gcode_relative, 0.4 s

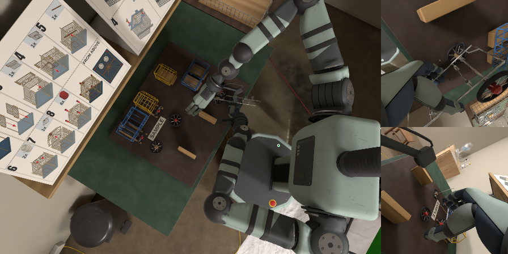R 478 -170 148, 29 5 -96, 44 88 18, 68, tips 13 -1 105, 17 79 106, 3 79 105, -11 80 102. L 341 -250 77, 15 -99 -3, -1 -4 100, 61, tips 12 0 105, 18 -77 106, 4 -69 105, -10 -72 102. Base. Camera 464 90 1099, 3 -18 -98, -99 -16 0

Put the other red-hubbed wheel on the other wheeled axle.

T1 G91 G1 X51.4 Y32.0 Z-48.6 A1.5 B7.3 C-4.8 S67.7
T2 G91 G1 X0.0 Y0.0 Z0.0 A0.0 B0.0 C0.0 S45.5
